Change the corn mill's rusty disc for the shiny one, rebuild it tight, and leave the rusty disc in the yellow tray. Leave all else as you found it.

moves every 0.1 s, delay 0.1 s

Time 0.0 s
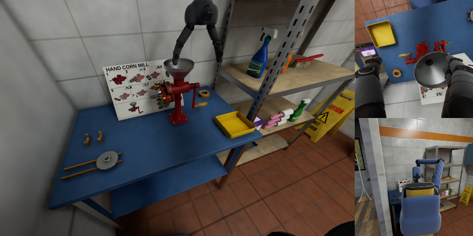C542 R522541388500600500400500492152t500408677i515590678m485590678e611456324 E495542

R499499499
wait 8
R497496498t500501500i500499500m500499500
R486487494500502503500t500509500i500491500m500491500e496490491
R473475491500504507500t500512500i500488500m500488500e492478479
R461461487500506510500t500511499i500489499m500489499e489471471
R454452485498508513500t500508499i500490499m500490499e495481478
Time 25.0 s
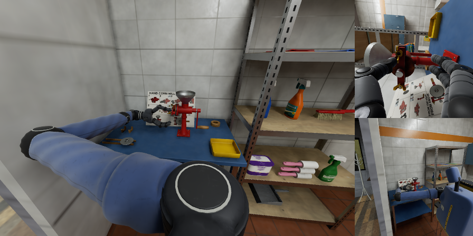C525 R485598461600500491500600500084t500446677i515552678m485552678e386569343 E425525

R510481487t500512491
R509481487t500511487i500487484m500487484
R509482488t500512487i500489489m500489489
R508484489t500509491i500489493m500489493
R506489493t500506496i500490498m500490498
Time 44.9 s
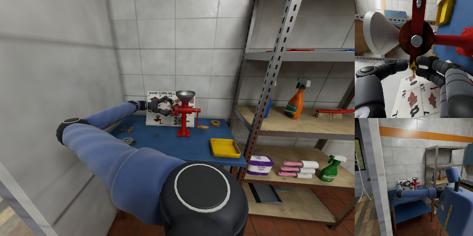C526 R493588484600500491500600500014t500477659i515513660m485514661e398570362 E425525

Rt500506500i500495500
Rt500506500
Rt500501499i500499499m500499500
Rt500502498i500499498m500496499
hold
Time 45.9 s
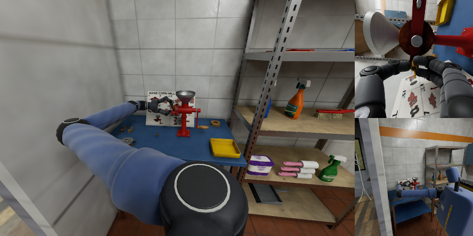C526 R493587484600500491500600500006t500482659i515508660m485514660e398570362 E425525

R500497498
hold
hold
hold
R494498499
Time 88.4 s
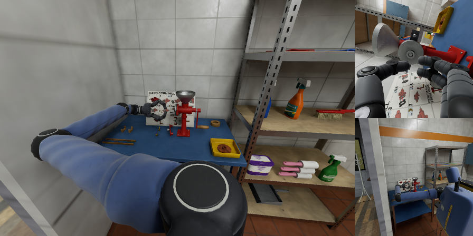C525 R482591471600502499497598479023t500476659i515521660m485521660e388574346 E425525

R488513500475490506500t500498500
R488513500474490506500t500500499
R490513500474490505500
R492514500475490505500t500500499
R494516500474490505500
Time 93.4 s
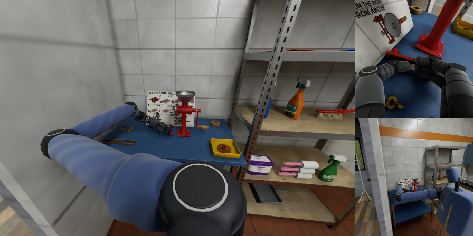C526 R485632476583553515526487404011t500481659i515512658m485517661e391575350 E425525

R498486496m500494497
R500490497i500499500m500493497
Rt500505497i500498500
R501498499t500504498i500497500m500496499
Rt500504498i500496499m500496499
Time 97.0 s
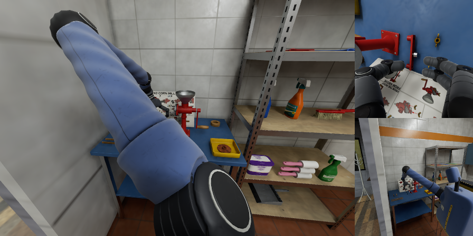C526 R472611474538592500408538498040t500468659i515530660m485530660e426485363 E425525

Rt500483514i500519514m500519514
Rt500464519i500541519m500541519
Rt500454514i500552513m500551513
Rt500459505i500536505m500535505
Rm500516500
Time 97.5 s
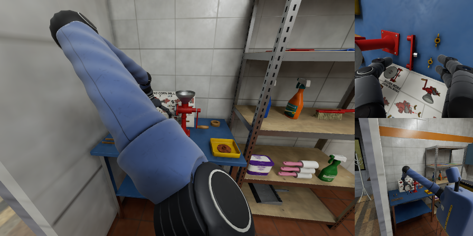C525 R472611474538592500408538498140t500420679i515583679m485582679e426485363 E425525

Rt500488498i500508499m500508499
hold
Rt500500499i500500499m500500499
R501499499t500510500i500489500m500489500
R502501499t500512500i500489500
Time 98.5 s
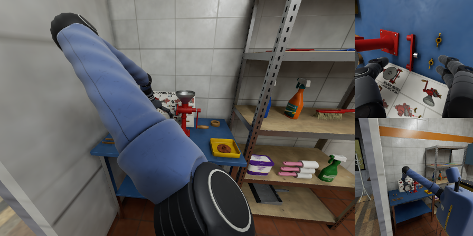C525 R473613474538592501408538499121t500425677i515569678m485569678e426486364 E425525

R503503499t500507500i500488500m500488500
R503503500t500508500i500488500m500488500
R503503500t500508500i500488500m500488500
R503503499t500509500i500488500m500488500
R503503499t500509500i500488500m500488500
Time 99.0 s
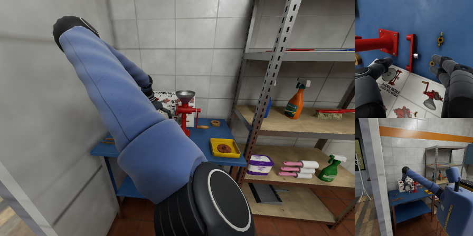C526 R474616474538592501408538499088t500438677i515549678m485549678e425488365 E425525

R503503499t500510500i500488500m500488500
R503503499t500510500i500488500m500488500
R503503499t500510500i500489500m500490500
R503503499t500512500i500495500m500495500
R503503499t500512500i500496500m500496500
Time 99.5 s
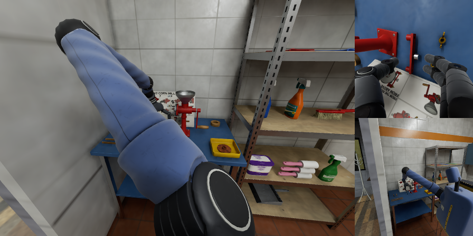C526 R475618474538592501408538499060t500452677i515534678m485534678e425489366 E425525

R503503499t500512500
R503503499501500501500t500501500i500497500m500497500
R502503500t500501500i500499500m500499500
R502502500t500502500i500499500m500499500
R503502499t500509498i500496499m500496499
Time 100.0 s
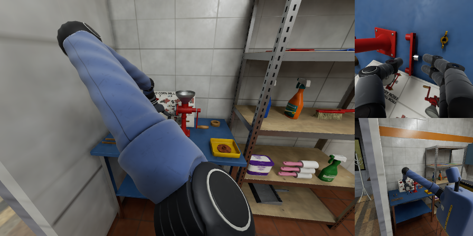C525 R476621475538593501407538499047t500462677i515531678m485531678e426490368 E425525

R503501499t500505500i500501500m500501500
Ri500501500
hold
hold
R502504499t500501500m500500501
R504509499t500504499i500498500m500497500
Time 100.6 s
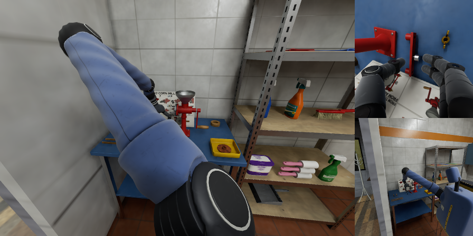C525 R477622475538593501407538499042t500467677i515531678m485531678e426491369 E425525

R506511499500501500500t500504500i500497500
R506510499t500503499i500498500m500497499
R506510499500500500500t500506498i500495499m500495498
R505509499t500501500i500499500m500499500
R502506499t500503500i500498500m500497500
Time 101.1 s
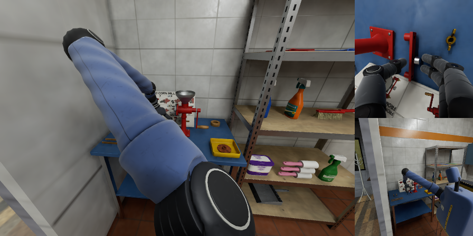C526 R479628475538593501407538499034t500472676i515528678m485528677e426494371 E425525

R500502499t500502501i500497501m500497501
R499499499t500503501
Rt500503500i500496500m500496500
Rt500499500i500495500m500495500
Ri500495500m500495500
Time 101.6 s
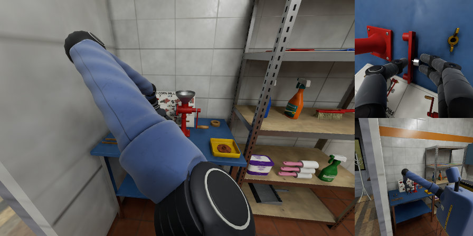C525 R480630475538592501408538499026t500475677i515524678m485523678e425495372 E425525

Ri500495500m500501500
Rt500504499i500499499m500500499
Rt500508498i500498499m500497499
Rt500509498i500497499m500495499
Rt500505499i500498499m500497500
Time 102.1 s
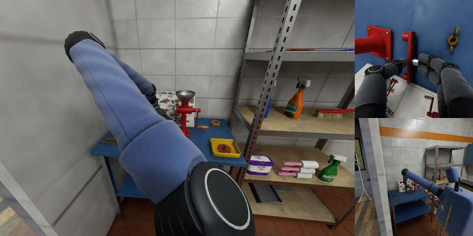C526 R480630475538592501408538499024t500475676i515521678m485522677e426495372 E425525

Ri500497499m500497499
R501497499
R501495498
R500493497i500496499m500497499
R500492497m500497499
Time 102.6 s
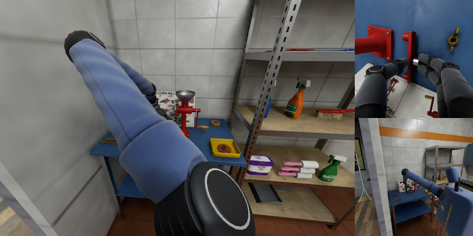C526 R480629475538592501408538499020t500478676i515520678m485520677e425495371 E425525

R501492497t500503499
R501494498t500503499i500498499m500497499
Rm500497500
Rt500502500i500497500m500497500
Rt500500501i500499500m500499500
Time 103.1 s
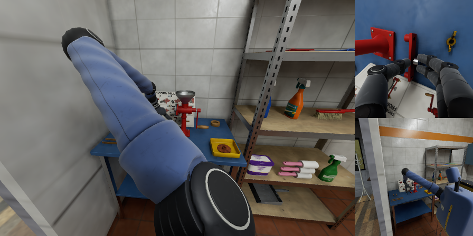C525 R479627474538593501407538499013t500482675i515517676m485517677e425493370 E425525

hold
Rt500499500
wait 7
R500497499
R501496499500500501500t500498501i500503501m500502501
R502496499500500504500t500493501i500508501m500507501
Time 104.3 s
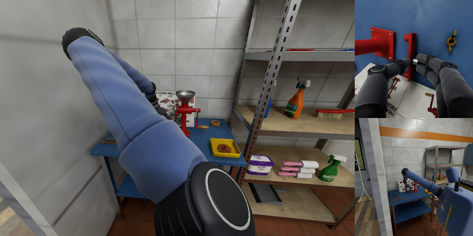C526 R479627474538593501407538499012t500481675i515516677m485517677e426493370 E425525

R503497499500500508500t500489501i500513501m500512501
R503498499500500512500t500490501i500511501m500511501
R503498500500500515500
R504498499500500513500m500503500
R503498499500500510500
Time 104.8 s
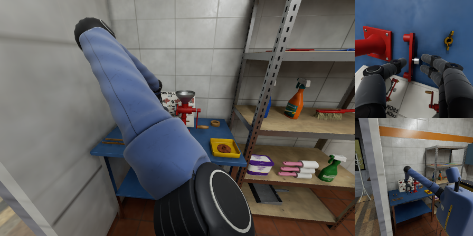C526 R480626475520598501402520499036t500470676i515528678m485529678e440483375 E425525

R500498499i500501500
R500498499500500502500
hold
hold
R502502500500500501500t500501500i500499500m500499500
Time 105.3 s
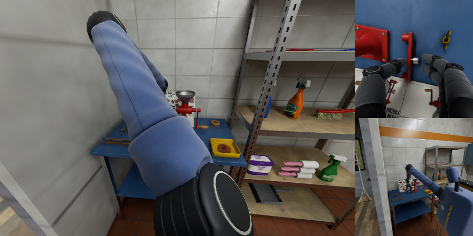C526 R480627475514599501401514499037t500470677i515529678m485529678e444482377 E425525

R503506501500500502500
R504508501
R502507500t500504500i500496500m500496500
R501503498t500505500i500495500m500495500
Rt500505500i500495500m500495500
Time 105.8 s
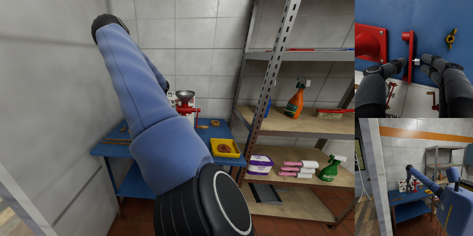C526 R481630475512599500401512499032t500472676i515527678m485527678e445483379 E425525

Rt500505500i500495500m500495500
Rt500505500i500495500m500495500
Rt500499500i500495500m500499500
Rt500506497i500495498m500495498
Rt500514494i500490496m500490496
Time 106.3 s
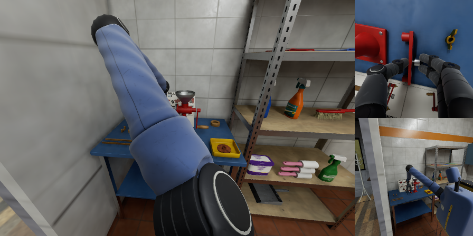C526 R481630475512599501401512499024t500476677i515523679m485523678e445483379 E425525

Rt500518493i500489495m500488496
Ri500489496
R500498499i500488496m500488496
hold
hold
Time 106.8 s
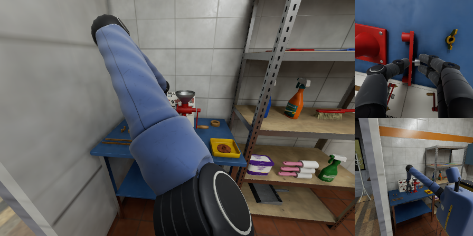C526 R481630475512599500401512499020t500479675i515521678m485521677e445483379 E425525

hold
Rt500508497i500494498m500494498
Rt500501500i500500501m500500501
Rt500499500i500502500m500502500
Rt500498500i500503500m500503500
Rt500497499i500503499m500504499
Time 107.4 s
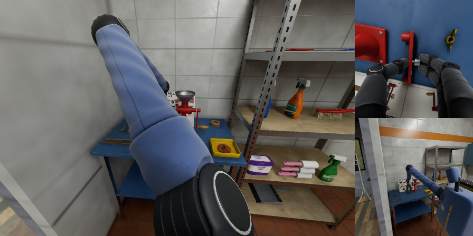C526 R481630475512599500401512499024t500476676i515522678m485523678e445483379 E425525

Ri500503500m500503500
hold
Ri500501500
R501497499500500498500
R501496499500500494500
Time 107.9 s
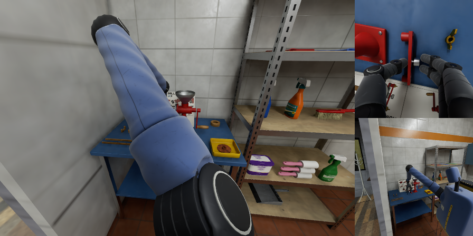C526 R481630475512599500401512499030t500474675i515525678m485526678e445483379 E425525

R500496499500500492500t500500501i500501500
R499497499500500492500t500499501m500501500
R501500499500500494500t500502501i500496500m500496500
R502501499t500503501
R502501499t500504500
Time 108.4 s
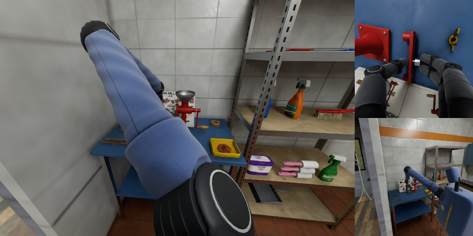C526 R481630475524597500403524499027t500475676i515524678m485524678e437488376 E425525

Rt500501500i500501500m500501500
Rt500505498i500497499m500497499
Rt500511496i500492498m500492498
Rt500514494i500488496m500488496
Rt500513495
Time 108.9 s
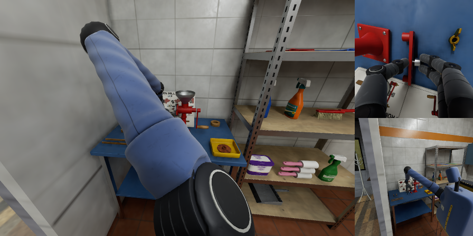C526 R481631475524597500403524499023t500477676i515523677m485523678e437488376 E425525

Rt500513495i500488496m500488496
hold
hold
R501488495
R500478491
R497474486501502502500
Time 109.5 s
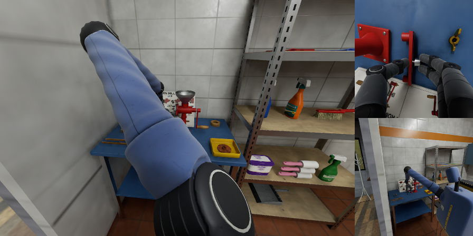C526 R482628474524597500403524499022t500478675i515522677m485522677e436485373 E425525

R493477481501504504500
R488484473501507507500
R483491466501509510500
R480496462501511512500
R479496461501511512500
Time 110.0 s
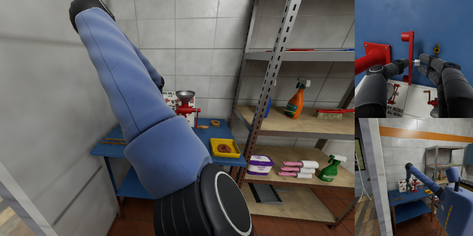C526 R476621463514599501401514509022t500478675i515522677m485522677e440474367 E425525

R480496460501511512500
R481496461501511513500
R482497464502510515500
R485499467503509517500
R489501473505506521500
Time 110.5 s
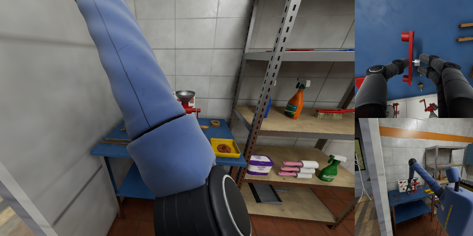C525 R464620442488599504405487530022t500478675i515522677m485522677e455456357 E425525

R493502480507504525500
R497503486508502527500
R499504489509501527500e552513541
R499505490509500526500e535528548
R499505492509500525500e531538553
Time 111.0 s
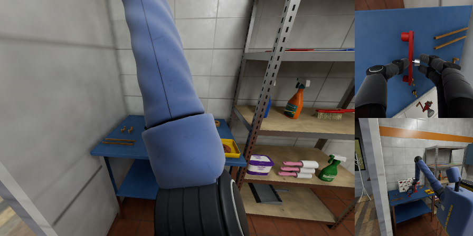C525 R459622434450585517421448530022t500478675i515522677m485521677e477454368 E425525

R500504493509500523500e536542553
R502504494508500520500e545539547
R502502496506500515500
R501501497504499511500
R500499497502499506500
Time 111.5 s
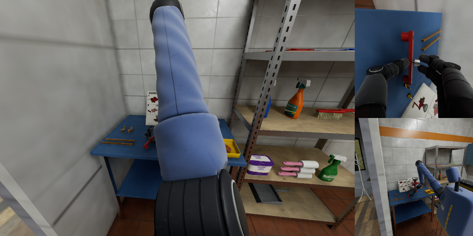C526 R458624431423557528446418521022t500478675i515522677m485521677e497472390 E425525

hold
hold
hold
hold
hold
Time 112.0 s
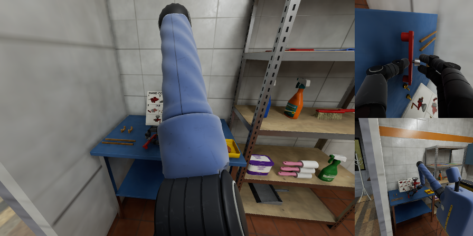C525 R457625430421555528449416520022t500478675i515522677m485521677e499473392 E425525

R502499499501501503500
R503502498502501506500
R504505498503502508500
R503505499503502507500
R501503499
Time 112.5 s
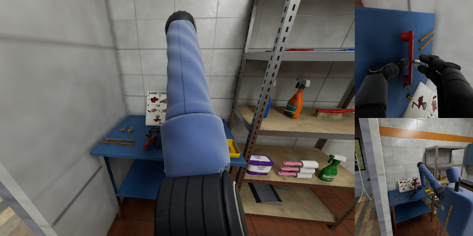C525 R458626430418547531456412518022t500478675i515522677m485521677e509480398 E425525

R500502498
R500497498
R501497499
hold
hold
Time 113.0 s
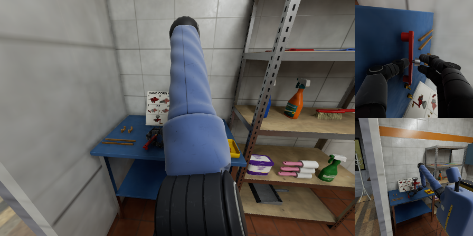C525 R458627430417546532457411518021t500478675i515522677m485521677e509481398 E425525

hold
hold
R500498499500500499500
R498497499498500494500
R496497500496500488500
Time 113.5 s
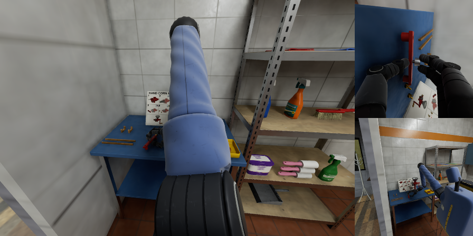C526 R458627430419549531455413519021t500478675i515522677m485521677e505478396 E425525

R494497500495500486500
R495498500496500487500
R498500500497500492500
R501500500
R502501500
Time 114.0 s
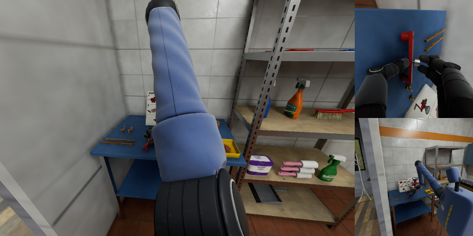C525 R457628431428564528441423524021t500478675i515522677m485521677e489469387 E425525

R501500499
R500500498
R500497498
hold
R500498499
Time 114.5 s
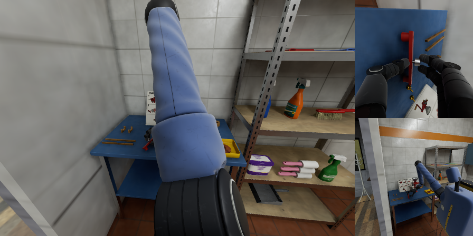C525 R456628431428564528441423524021t500478675i515522677m485521677e488469387 E425525

hold
hold
hold
R501498498
R502499498t500510497i500492498m500492498
R502500499t500503499i500497499m500497499
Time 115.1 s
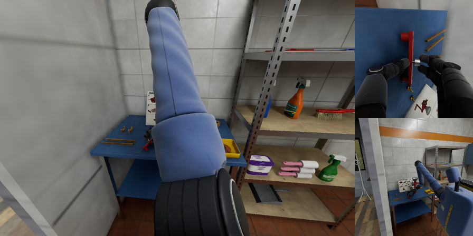C525 R457628431428564528441423524021t500478675i515523678m485522677e489469387 E425525

Rt500499500i500501500m500501500
R501500499t500498500i500501500m500501500
hold
hold
Rm500499499
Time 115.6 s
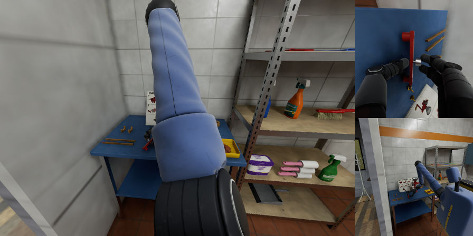C525 R457628431428564528441423524026t500476675i515526678m485524678e489470388 E425525

Ri500498499
Rm500498499
hold
R502498498i500497499
R504498498m500497499
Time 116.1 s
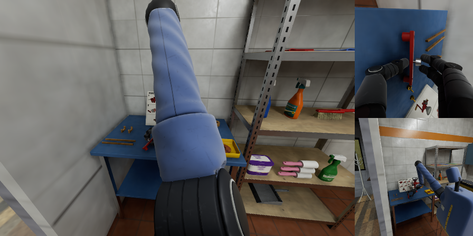C525 R457628431428564528441423524026t500476675i515526678m485525677e489470388 E425525

R505498497
R505498497i500497499
R506498497
R506498497i500497499m500497500
R506499497
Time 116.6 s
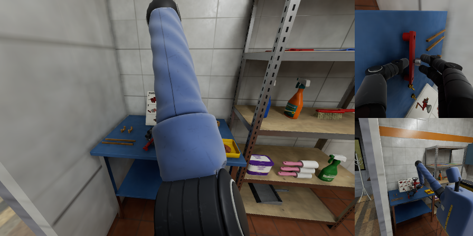C525 R459628430428564528441423524026t500476675i515525677m485524677e490470388 E425525

R506499497i500497500
R506499497
R506500497i500496500
R505500497
R505500497
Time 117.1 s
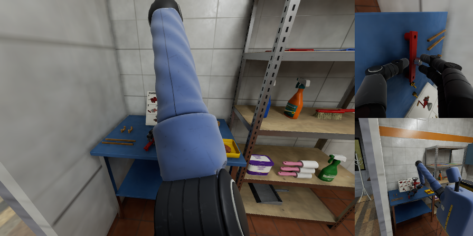C525 R462627429428564528441423524025t500476675i515524678m485523677e491470388 E425525

hold
hold
hold
R500491499500500499500t500494501i500504500m500505500
R500482499499500497500t500493501i500505500m500507500
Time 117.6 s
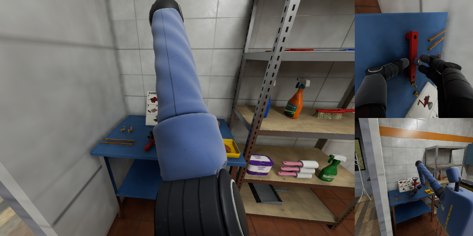C525 R463627429428564528441423524024t500476675i515523678m485522677e492470388 E425525

R498478499498500492500i500507500m500508500
R497479499496499487500t500496500e455476463
R496482500494499483500t500498500e451475456
R496483502492499480500m500501501e443480452
R496485502492499479500e438491455
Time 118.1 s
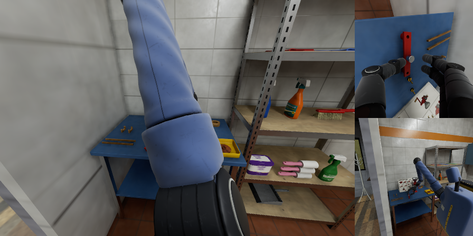C525 R462617429445581521424442529039t500468676i515530678m485531678e469456366 E425525

R495486502493499480500e440499461
R496489501494500484500e453504471
R498491500496500488500e467505481
R500495500498500493500
hold
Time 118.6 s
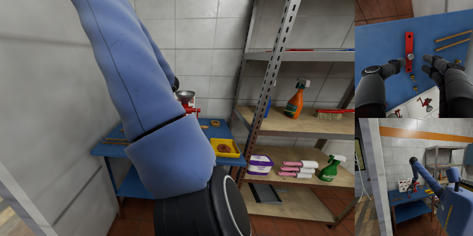C525 R461613430468594512412465533040t500468676i515530678m485531678e448455351 E425525

hold
hold
Ri500500501
Rt500493503i500506503m500506502
Rt500480506i500520505m500523505
Rt500456505i500541504m500538504
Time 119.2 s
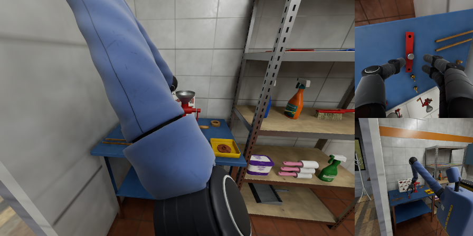C525 R461613430468594512412466533054t500461679i515537681m485538681e447455350 E425525

Rt500449498i500545499m500549498
Rt500461495i500540495m500535496
Ri500524495m500523495
Rt500492497i500512497m500510497
hold
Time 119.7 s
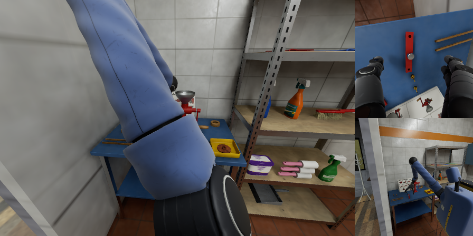C525 R461613430468594512412466533152t500409678i515590679m485588679e447455350 E425525

Rt500501499i500498499m500499499
R500499499500500499500t500510500i500489500m500490500
R500500499499500497500t500512500i500489500m500488500
R499500499498500496500t500511500i500489500m500489500
R499500499498499496500t500508499i500490499m500489499
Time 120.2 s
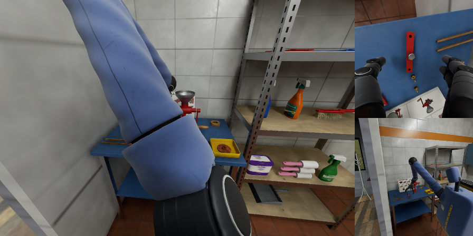C525 R460614430471595511411469534135t500420677i515578679m485577679e445457349 E425525

R499501499499499496500t500506500i500489500m500489500
R500501499499500496500t500506500i500489500m500489500
R500501499499500496500t500506500i500488500m500488500
R500501499498500496500t500507500i500489500m500489500
R499501499498500496500t500508500i500489500m500489500
